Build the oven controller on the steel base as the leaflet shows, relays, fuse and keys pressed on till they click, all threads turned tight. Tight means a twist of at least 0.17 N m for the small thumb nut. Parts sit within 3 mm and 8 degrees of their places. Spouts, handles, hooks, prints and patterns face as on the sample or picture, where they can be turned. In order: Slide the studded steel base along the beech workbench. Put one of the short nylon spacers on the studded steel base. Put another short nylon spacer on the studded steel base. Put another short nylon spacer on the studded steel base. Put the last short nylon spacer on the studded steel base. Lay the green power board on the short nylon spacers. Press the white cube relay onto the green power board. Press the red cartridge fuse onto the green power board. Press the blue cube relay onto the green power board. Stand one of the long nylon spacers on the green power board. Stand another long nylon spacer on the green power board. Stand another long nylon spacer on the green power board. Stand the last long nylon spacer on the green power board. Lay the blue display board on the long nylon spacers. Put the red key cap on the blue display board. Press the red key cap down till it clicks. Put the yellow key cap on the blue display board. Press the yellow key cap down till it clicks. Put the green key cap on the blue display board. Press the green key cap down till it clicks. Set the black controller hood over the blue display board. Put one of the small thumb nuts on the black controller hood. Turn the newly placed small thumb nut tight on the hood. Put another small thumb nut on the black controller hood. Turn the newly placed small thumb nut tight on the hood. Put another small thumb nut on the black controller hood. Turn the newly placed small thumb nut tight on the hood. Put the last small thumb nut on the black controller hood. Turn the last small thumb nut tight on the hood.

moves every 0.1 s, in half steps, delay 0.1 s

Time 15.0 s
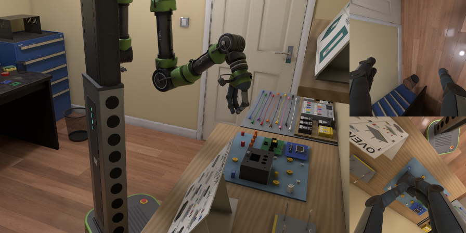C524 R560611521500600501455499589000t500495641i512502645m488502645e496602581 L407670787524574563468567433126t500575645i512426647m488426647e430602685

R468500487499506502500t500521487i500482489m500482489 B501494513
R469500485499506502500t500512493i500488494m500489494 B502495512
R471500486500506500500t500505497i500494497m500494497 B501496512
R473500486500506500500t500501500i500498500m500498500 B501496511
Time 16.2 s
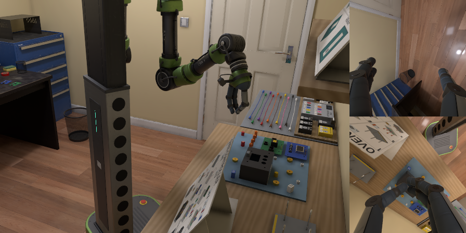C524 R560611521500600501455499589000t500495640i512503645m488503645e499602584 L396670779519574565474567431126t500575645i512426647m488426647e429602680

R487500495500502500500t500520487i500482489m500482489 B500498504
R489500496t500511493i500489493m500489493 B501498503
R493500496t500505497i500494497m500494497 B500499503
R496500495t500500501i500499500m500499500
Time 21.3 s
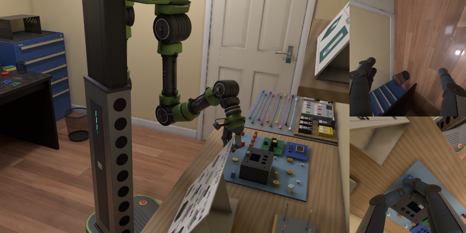C524 R560653521500600501455500589000t500502637i512498643m488498643e499644585 L394712778518574565475567430126t500575645i512426647m488426647e428644679

E344490
Ri500484489m500484489 E346490
Rt500516487i500484490m500484490 E358491
Ri500485490m500485490 E382493
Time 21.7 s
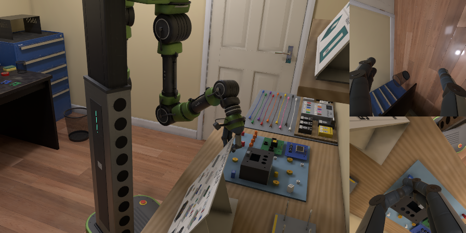C524 R560653521500600501455499589000t500502636i512498642m488498642e499644585 L394712778518574565475567430126t500575645i512426647m488426647e428644679

Rt500515487 E415495
Rm500486491 E450497
Rt500515487i500486491
Rt500515487
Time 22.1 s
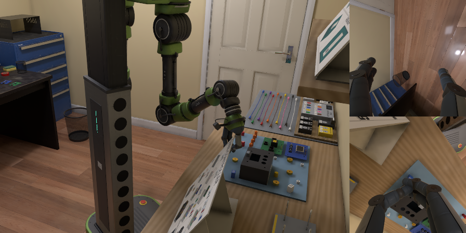C524 R560653521500600501455499589000t500502636i512498642m488498642e499644585 L394712778518574565475567430126t500575645i512426647m488426647e428644679

Rt500514487i500487492m500487492
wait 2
Rt500514488
Rt500513489i500488493m500488493
R500500497t500509493i500492496m500492496
R512500492500502500500t500504497i500496499m500496499
R529502485500506500500t500499500i500501502m500501502
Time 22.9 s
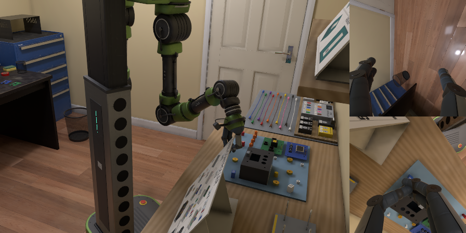C524 R560653520500600501455499589000t500501634i512497641m488497641e499644585 L394712778518574565475567430126t500575645i512426647m488426647e428644679

R561506473500514500500t500495503i500505504m500505504
R590508461500520500500t500491505i500509505m500509505
R610510449500524500500t500489506i500511506m500511506
R614510439500526500500
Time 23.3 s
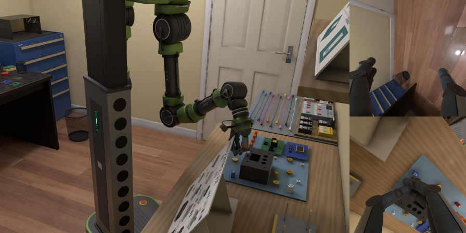C524 R571654516500600501463499593000t500496637i512500645m488501645e510643576 L394712778518574565475567430126t500575645i512426647m488426647e428644679

R605510429500528500500t500499501i500501500m500501500
R592510419499530498500t500517492i500485492m500486492
R571508405499530498500t500529483i500475484m500475484
R555510393499532498500t500526483i500477485m500477485
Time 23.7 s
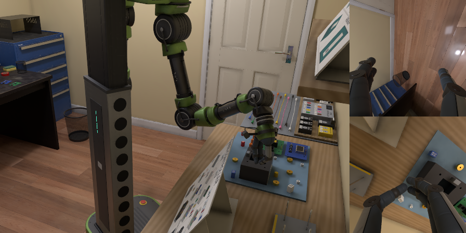C524 R589656503500600501479499598000t500497637i512500645m488501644e526638565 L394712778518574565475567431126t500575645i512426647m488426647e428644679

R538510379499532498500t500516490i500485491m500484491
R527510370499532498500t500508495i500491495m500490495
R517510365497532500500t500503499i500495498m500495498
R513510363497532500500t500498502i500500501m500499501
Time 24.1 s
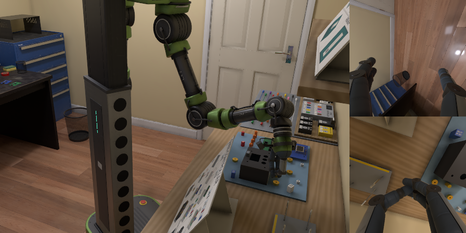C524 R596658482500600501498499600000t500502636i512498643m488499643e536629551 L394712778518574565475567431126t500575645i512426647m488426647e428644679

R512510362497532500500t500493504i500504503m500504503
R510512363499532498500t500488505i500508504m500508504
R509526383499528498500
R506542407497522500500i500507503
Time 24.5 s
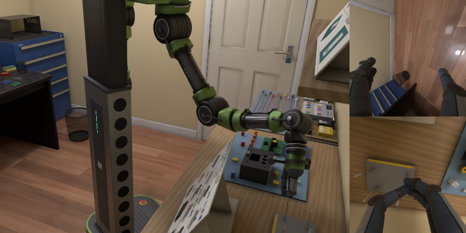C524 R599660459500600501517499598000t500496639i512502646m488502646e545616536 L394712778518574565475567431126t500575645i512426647m488426647e428644679

R502550445497514500500t500501500i500499499m500499499
R500546473t500517492i500486492m500486492
R498530491t500529483i500475485m500476485
Rt500526482i500477485m500477485
